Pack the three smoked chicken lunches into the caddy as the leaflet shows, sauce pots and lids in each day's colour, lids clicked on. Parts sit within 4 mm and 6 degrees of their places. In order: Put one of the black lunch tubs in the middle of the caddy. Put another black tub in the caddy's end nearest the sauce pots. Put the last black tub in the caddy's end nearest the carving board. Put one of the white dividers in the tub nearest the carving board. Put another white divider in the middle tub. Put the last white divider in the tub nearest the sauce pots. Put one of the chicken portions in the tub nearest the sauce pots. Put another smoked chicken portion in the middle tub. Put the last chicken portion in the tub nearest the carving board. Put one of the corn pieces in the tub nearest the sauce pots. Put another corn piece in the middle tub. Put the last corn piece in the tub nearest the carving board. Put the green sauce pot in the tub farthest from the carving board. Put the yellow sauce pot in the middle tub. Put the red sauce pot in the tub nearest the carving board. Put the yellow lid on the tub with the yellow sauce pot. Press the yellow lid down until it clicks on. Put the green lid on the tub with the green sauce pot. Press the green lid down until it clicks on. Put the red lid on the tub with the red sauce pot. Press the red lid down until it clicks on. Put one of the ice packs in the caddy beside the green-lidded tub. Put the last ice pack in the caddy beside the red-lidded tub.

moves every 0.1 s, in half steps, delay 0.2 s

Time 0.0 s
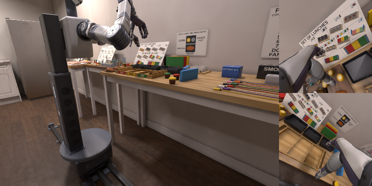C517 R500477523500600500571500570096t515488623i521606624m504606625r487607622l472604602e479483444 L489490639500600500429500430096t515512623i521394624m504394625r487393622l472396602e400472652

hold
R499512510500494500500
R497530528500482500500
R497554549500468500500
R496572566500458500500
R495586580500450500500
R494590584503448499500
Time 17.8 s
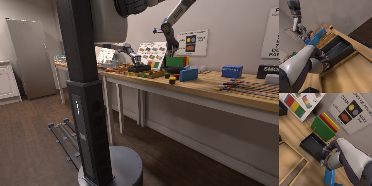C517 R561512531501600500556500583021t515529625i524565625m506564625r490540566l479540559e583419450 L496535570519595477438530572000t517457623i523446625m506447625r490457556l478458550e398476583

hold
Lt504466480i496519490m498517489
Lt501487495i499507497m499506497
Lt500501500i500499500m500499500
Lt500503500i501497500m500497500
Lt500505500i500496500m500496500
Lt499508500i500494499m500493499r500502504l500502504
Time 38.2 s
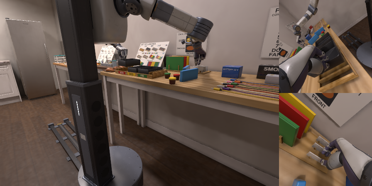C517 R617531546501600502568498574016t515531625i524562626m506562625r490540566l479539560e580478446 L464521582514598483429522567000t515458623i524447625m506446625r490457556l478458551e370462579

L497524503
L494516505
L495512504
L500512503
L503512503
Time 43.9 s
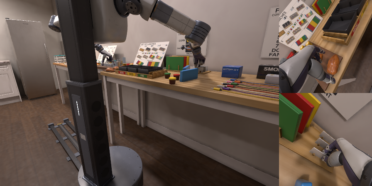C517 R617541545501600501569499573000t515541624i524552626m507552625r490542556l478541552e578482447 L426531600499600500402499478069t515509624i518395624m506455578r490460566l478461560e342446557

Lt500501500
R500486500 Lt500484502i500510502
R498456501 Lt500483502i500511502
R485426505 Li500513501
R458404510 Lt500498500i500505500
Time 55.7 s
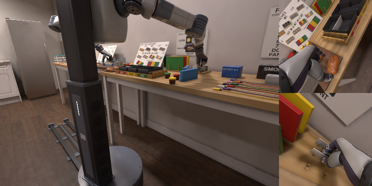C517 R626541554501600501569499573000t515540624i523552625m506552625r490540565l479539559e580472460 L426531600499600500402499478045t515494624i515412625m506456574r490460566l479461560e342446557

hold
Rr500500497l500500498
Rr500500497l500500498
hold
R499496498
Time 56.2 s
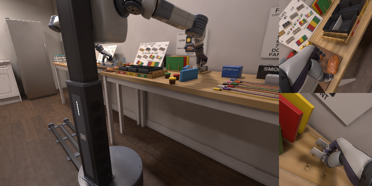C517 R626541554501600501569499573000t515541623i523552626m506552625r490540561l479540555e580472460 L426531600499600500402499478045t515494624i515412625m506456574r490460566l479461560e342446557

R499470498r500501498l500501498
R500436500
R500398500
R496374501r499501499l500501499
R472374501e517448480
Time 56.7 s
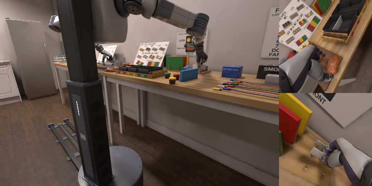C517 R625535554501600501569499572000t515541623i523552626m506552625r491540557l479540552e581470459 L426531601499600500402499478045t515494624i515412625m506456574r490460566l479461560e342446557

R443388501
R408434500i493475486m497477484r500502499
R379478501498500501500
R364510501
R358520503e497512505
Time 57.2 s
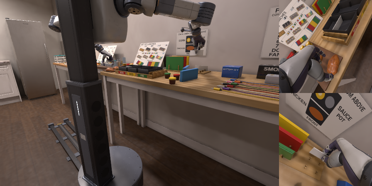C517 R615508554501600502569498572000t515541623i524552626m506552625r490542556l478541551e585460453 L426531600499600500402499478045t515494624i515412625m506456574r490460566l479461560e342446557

R361522504
R358524503498502501500
R358522500
R359522502e485524547
R364522501
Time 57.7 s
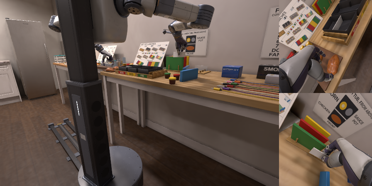C517 R580511554501600501569499572000t515541623i524552625m507552625r490543556l478541551e584464455 L426531600499600500402499478045t515494624i515412625m506456574r490460566l479461560e342446557

R362520502498500501500
R362520502
R362520502e456534580
R361522501e447534585
R361520501e437536586
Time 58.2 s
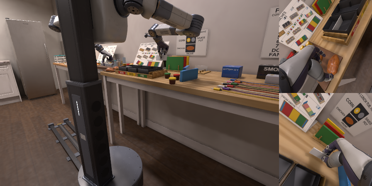C517 R544517554501600501570499572000t515541623i524552625m507552625r490543556l478541551e577472470 L426531600499600500402499478045t515494624i515412625m506456574r490460566l479461560e342446557

R364522501498502501500e425540585
R375522502e423534576
R403528501
R438528501
R473518499
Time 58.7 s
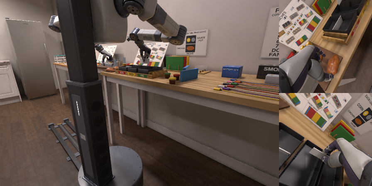C517 R509522555500600500571500571000t515541623i524552625m507552625r490543556l478541551e561481491 L426531600499600500402499478045t515494624i515412625m506456574r490460566l479461560e342446557

hold
R500500500
R500500500
hold
R501504502503502500500t507542472m497476483
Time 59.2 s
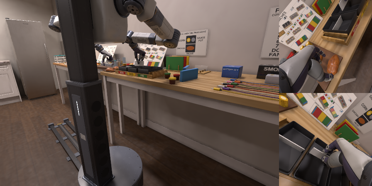C517 R501526555500600500571500571000t515541623i524552625m507552625r490543556l478541551e555485495 L426531600499600500402499478045t515494624i515412625m506456574r490460566l479461560e342446557

R505508503505504503500
R505518503499504508500
R505524503492502512500
R503524503489500509500
R501518502
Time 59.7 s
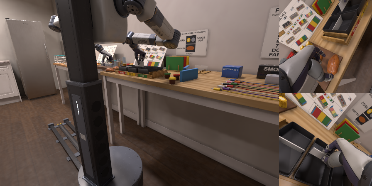C517 R501528555498600501572501570000t515541623i524552625m506552625r490543556l478541551e555486494 L426531600499600500402499478045t515494624i515412625m506456574r490460566l479461560e342446557

R501508502502500499500
R501504502505500496500
R501504502509500492500
R500504500512500487500
R496504495517500483500
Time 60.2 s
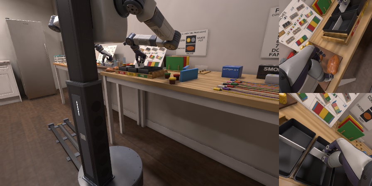C517 R502531556495600498572505569000t515541623i524552625m506552625r490543556l478541551e555487492 L426531600499600500402499478045t515494624i515412625m506456574r490460566l479461560e342446557

R492502494517500483500
R492502494512500490500
R496502495505500496500e497496505
hold
hold
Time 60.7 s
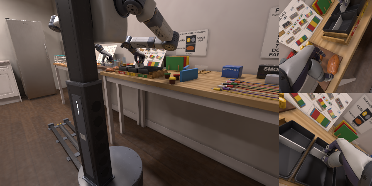C517 R501531555506599510572488569000t515541623i524552626m506552625r490543556l478541551e554488493 L426531600499600500402499478045t515494624i515412625m506456574r490460566l479461560e342446557

hold
hold
R499510498505500496500
R499520498508500493500
R497526497505500493500
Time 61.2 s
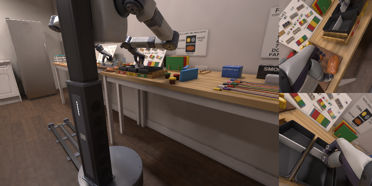C517 R501532555507599511571487569000t515541623i524552626m506552625r490543556l478541551e554488494 L426531600499600500402499478045t515494624i515412625m506456574r490460566l479461560e342446557

R499524498503500497500
R500526500502500499500
R500524500t504533482i494481491m498481488
R500514500t501512495i498493497m499493496
Rt500499500i500501500m500501500
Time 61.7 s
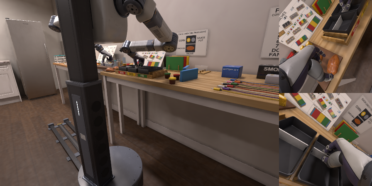C517 R501538555511598515571482568000t515541623i524552626m506552625r490543556l478541551e552490493 L426531600499600500402499478045t515494624i515412625m506456574r490460566l479461560e342446557

Rt500497500i500503500m500503500
Rt500496500i500505500m500505500
Rt500492500i501510499m500508499r500498504l500500503
Rt500493501i499508500m500506500r500499504l500499503
Rt500497501i499504500r500498507l501498506
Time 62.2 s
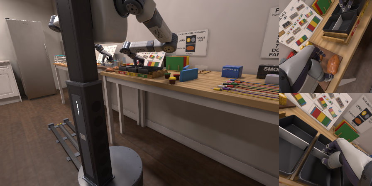C517 R501539555511598515571482568005t515537623i525556626m506557625r490543556l478541551e552491492 L426531600499600500402499478045t515494624i515412625m506456574r490460566l479461560e342446557

Rl500499503
Rr500500504
Rr500500502l500500502
Rr500500502
Rr500500502
R500494500l500500502
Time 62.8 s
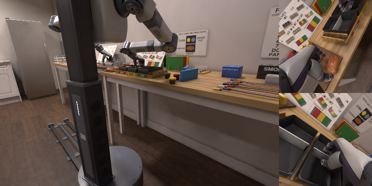C517 R501539555511598515571482568014t515532624i524561625m506561625r490541564l478540557e552491492 L426531600499600500402499478045t515494624i515412625m506456574r490460566l479461560e342446557

R500468500r500500501e505484509
R500434500l501500501e509472516
R504396502e514458522
R517378501t500499500i500501500m500501500e521450519
R556390504498500501500e549442492
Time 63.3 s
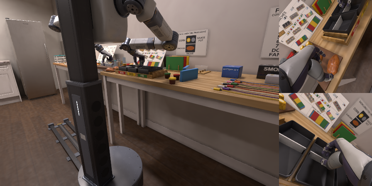C517 R501530555511598515571482568014t515532624i524561625m506561625r490540566l479540559e553488494 L426531600499600500402499478045t515494624i515412625m506456574r490460566l479461560e342446557

R597420506496500501500
R628456508494498502500
R643482507495498504500
R647498508495498504500e571466402
R645500510e560464407
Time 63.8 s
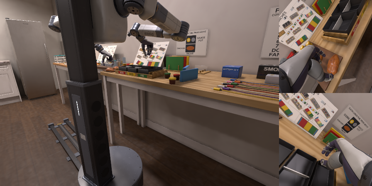C517 R522509556509599512570485570016t515531624i524562625m506562625r490540566l479540559e566475488 L426531600499600500402499478045t515494624i515412625m506456574r490460566l479461560e342446557

R645498510497500503500e548466414
R644498508497500503500e537472423
R644498508497498503500e526476435
R645500510497498503500e520476446
R648502510497498503500e515478459
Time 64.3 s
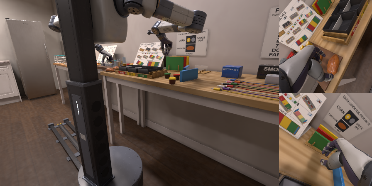C517 R559509558506599508570490571016t515531624i524562625m506562625r490540566l479540559e581467466 L426531600499600500402499478045t515494624i515412625m506456574r490460566l479461560e342446557

R644506508497500503500e509484474
R645516510497500503500e505490488
R643524509497498503500
R640540509497498503500
R637550509497500503500
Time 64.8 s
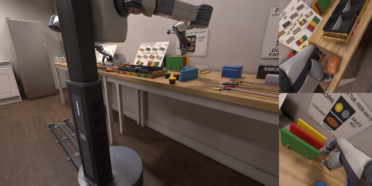C517 R596511560503600505569495572016t515531624i524562625m506562625r490540566l479540559e584462457 L426531600499600500402499478045t515494624i515412625m506456574r490460566l479461560e342446557

R624564509494500502500
R616568509496498501500
R586564508497498500500
R554552504
R521532503
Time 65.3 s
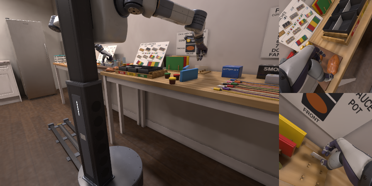C517 R629525562500600501568499573016t515531624i524562625m506562625r490540566l479540559e581465466 L426531600499600500402499478045t515494624i515412625m506456574r490460566l479461560e342446557

R504514502
hold
hold
hold
hold
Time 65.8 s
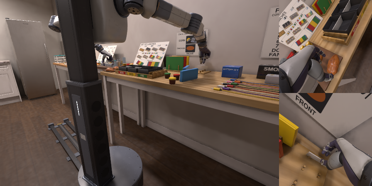C517 R634530562500600501568499573016t515531624i524562625m506562625r490540566l479540559e578468473 L426531600499600500402499478045t515494624i515412625m506456574r490460566l479461560e342446557

R500518500
R499534498500502500500
R499542498
R497538500
R497534500
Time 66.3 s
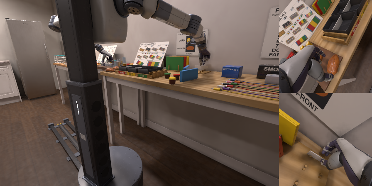C517 R634534562500600501569499572016t515531624i524562625m506562625r490540566l479540559e577469474 L426531600499600500402499478045t515494624i515412625m506456574r490460566l479461560e342446557

R499528498
R502518499
hold
hold
Rt500505500i500495500m500495500
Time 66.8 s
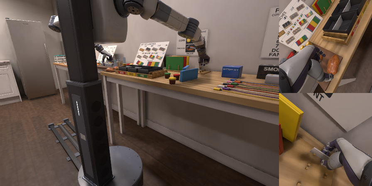C517 R634541562500600501569499572016t515531624i524562625m506562625r490540566l479540559e575473476 L426531600499600500402499478045t515494624i515412625m506456574r490460566l479461560e342446557

hold
Rt500505500i500495500m500495500
Rt500505500i500494500m500495500
Rt500505500i500495500m500495500
Rt500505500i500494500m500495500
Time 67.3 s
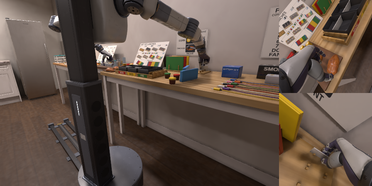C517 R634541562500600501569499572006t515536624i524557626m506557625r490540566l479540559e575473476 L426531600499600500402499478045t515494624i515412625m506456574r490460566l479461560e342446557

Rt500501499i500498499m500499499
Rt502520491i497490495m499492495r500500498l500500499
Rt505537479i495482491m498484490r500500497l500500497
Rt508546468i494476487m498478486
Rt508544470m498478486r500500497l501500498
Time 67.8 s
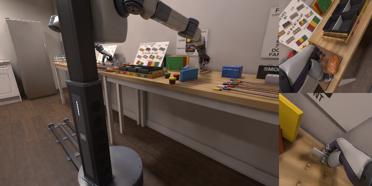C517 R634541562500600501569499572000t515540624i524553625m506553625r490541565l479540559e575473476 L426531600499600500402499478045t515494624i515412625m506456574r490460566l479461560e342446557

R500494500i494475486r500500497l501500498
R500468500l500500498
R500436500m498478485r500500497l500500498e521466479
R494398500e529450467
R486378496r500501497l500501498e531444463
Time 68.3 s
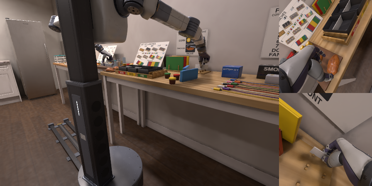C517 R634537562500600501569499572000t515542623i524553625m506553624r490540561l479540555e575472475 L426531601499600500402499478045t515494624i515412625m506456574r490460566l479461560e342446557

R456382488
R419402480
R389438469498500501500r499501498l500501498
R371464466
R364482464
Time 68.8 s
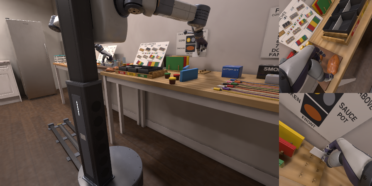C517 R622511560501600501569498572000t515542623i524553625m506553624r490541558l479541553e583460463 L426531600499600500402499478045t515494624i515412625m506456574r490460566l479461560e342446557

R362486465r500502499e506496464
R362492465e503498473
R362500465497502503500e501502489
R364512464e498510501
R365520466e496516511
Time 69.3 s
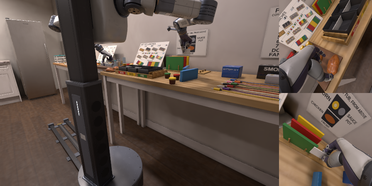C517 R588506550501600501569498572000t515542623i524553625m506553624r490543556l478542551e586459450 L426531600499600500402499478045t515494624i515412625m506456574r490460566l479461560e342446557

R362532465e493526522
R362536465e489532533
R365542466e484542543
R369544467e477546554
R372546468e471552562
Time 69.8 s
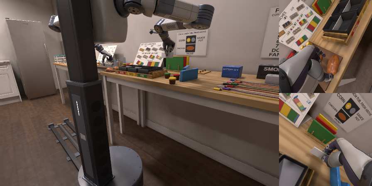C517 R553512541501600500570499571000t515542623i524553625m506553624r490543556l478542551e584463453 L426531600499600500402499478045t515494624i515412625m506456574r490460566l479461560e342446557

R383544471498500501500e466554561
R412544478e467548547
R442538484e475536529
R474524491
R492510497
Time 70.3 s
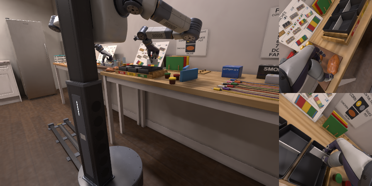C517 R525523534500600500570500571000t515542623i524553625m506553624r490543556l478542551e577476467 L426531601499600500402499478045t515494624i515412625m506456574r490460566l479461560e342446557

R500502500
hold
hold
R500506500504502499500
R502512499507502499500
R503522500500502506500
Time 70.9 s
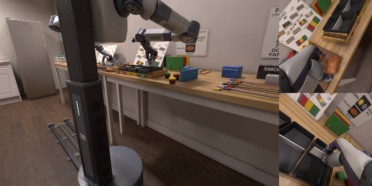C517 R523525533500600500570500571000t515542623i524553625m506553624r490543556l478542551e575479469 L426531600499600500402499478045t515494624i515412625m506456574r490460566l479461560e342446557

R505526503491502511500
R505524503491500511500
R501516502
R501508502500500500500
R501502502503500495500
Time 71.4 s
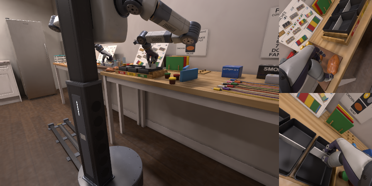C517 R524531533494600497571506570000t515542623i524553625m506553624r490543556l478542551e575480466 L426531600499600500402499478045t515494624i515412625m506456574r490460566l479461560e342446557

R501502502508500491500
R499502498514500488500
R496502495518500484500
R493502492517500483500e491510508
R493502495511500488500e495506510
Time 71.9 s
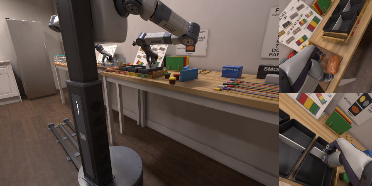C517 R524531534501600504571496570000t515542623i524553625m506553624r490543556l478542551e574482466 L426531600499600500402499478045t515494624i515412625m506456574r490460566l479461560e342446557

R496502498
Rt507542471i493475485
hold
hold
R500510497
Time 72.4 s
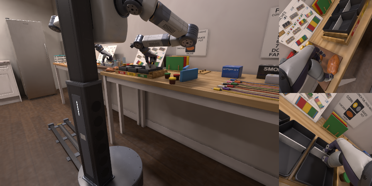C517 R523532533508599511570487570000t515542623i524553625m506553624r490543556l478542551e573484467 L426531601499600500402499478045t515494624i515412625m506456574r490460566l479461560e342447557

R500520497502500499500
R500526497
R500526500
R500526500
R500524500t505534481i495480490m498482489
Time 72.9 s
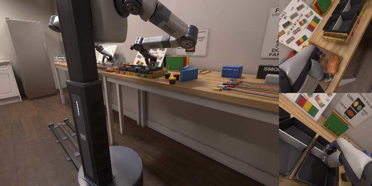C517 R523536532509599511570486570000t515542623i524553625m506553624r490543556l478542551e573485466 L426531600499600500402499478045t515494624i515412625m506456574r490460566l479461560e342447557

R500516500t501512495i498493497m499494497
Rt500499500i500501500m500501500
Rt500497500i500503500m500503500
Rt500496500i500505500m500505500
Rt500493500i500507499m500507500r500498503l500499504
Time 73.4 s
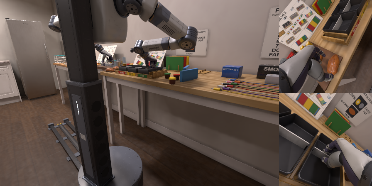C517 R523540533509599512570486570000t515540623i524554625m506554625r490543556l478542551e572487465 L426531600499600500402499478045t515494624i515412625m506456574r490460566l479461560e342446557

R500500500t500494501i500506500r500499503l500499503
Ri500503500m500503500r500498506l501498506
Rr500499503l500499503
Rl500500503
Rr500500502l500500502
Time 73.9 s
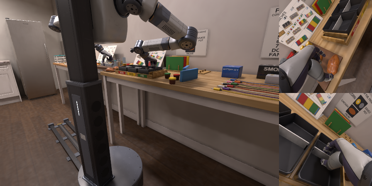C517 R523540532509599511570486570014t515532624i523561625m506562625r490541561l478540556e572487465 L426531600499600500402499478045t515494624i515412625m506456574r490460566l479461560e342447557

hold
Rr500500502
R500494500r500500502l501500501 L500504500
R500468500r500500502e507484508 L500518500
R502438499500498500500e513470510 L500536500
R509410492499488498500r500499501l500500501e529450497 L500544500
R520406480497476500500r500499501e542436466 L500544500
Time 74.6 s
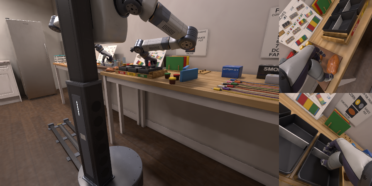C517 R523537532509599511570486570014t515532624i523561625m506562625r490541565l479539559e572486466 L426533600499600500402499478045t515494624i515412625m506456574r490460566l479461560e342447557

R542440456494460500500e557422404 L500536500
R559486436493446501500e555416342 L502530499t500494500i500506500
R557510438493438501500 L500516497
R546516450493434501500 Li500506500
R537518460492432499500 Lt501500500i501502500
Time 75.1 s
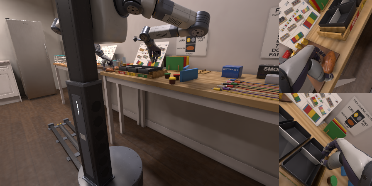C517 R531522525506599510549488586014t515532624i523561625m506562625r490540566l478539560e583469449 L426543601499600499402499478043t515493624i515413625m506456574r490460566l479461560e344451560

R537522463492432499500 Lt501493500i501508500m500500499r500500499l500500499
R535520464493436501500 Lt501486499i501515499m500500497r500500497l501500497
R537520463494442502500e490454445 Lt500483498i501519498
R537518466494446502500 Lm500500497r500500497
R536518469496450501500 Lt501482498i502519498m500500497r500500497l501500497
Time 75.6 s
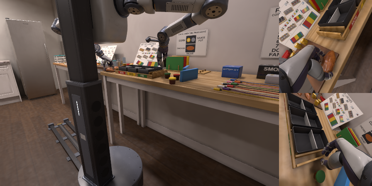C517 R541526513502600505493496600014t515532624i523561625m506562625r490540566l478539560e584454419 L426543600500600500402499478036t515488624i515418625m506456573r490460565l479461559e345451560

R535520467496452501500 Lm500500497
R529518470497460500500 Lt502482498m500500497r500500497
R523514475497466500500 Li502519497m500500497r500500497l500500498
R513508484497476500500
Lm500500497r500499498l500499498
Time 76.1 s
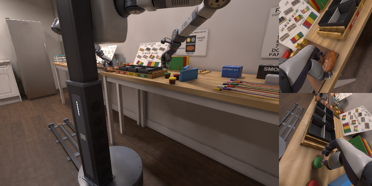C517 R550531504500600501453499588014t515532624i523561625m506562625r490540566l478539560e582448412 L426543600500600500402500478033t515487624i515420625m506456568r490460560l480461555e344451560

hold
hold
Ri500501500 Lm500499498r499499499l500499499
Rt500493502i500509503m500495497
Rt500479502i498525503m499484482
Rt500465500i496536500m499483466 Lr500499499l500499499
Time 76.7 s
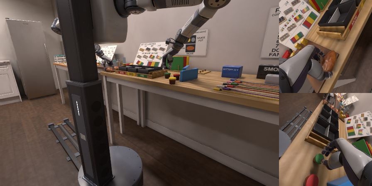C517 R551532502500600500444500583014t515532624i523561625m506562625r490540566l478539560e582448412 L426543600499600500402499478033t515487625i515420625m506456564r490459558l479460552e344451560

Rt500464497i493534496m499488459
Rt500475496m501498472
Ri495509497m501499487
Ri498502499m501500495
Rm500500496
